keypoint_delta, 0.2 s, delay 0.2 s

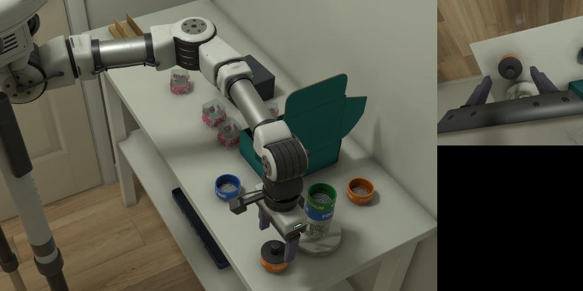R 110 950 710, 0 100 0, -48 0 88, 80. Base. Camera 1827, 0 70 72, 100 1 0

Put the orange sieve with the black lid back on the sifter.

R500544500497500505503500495 B500500500
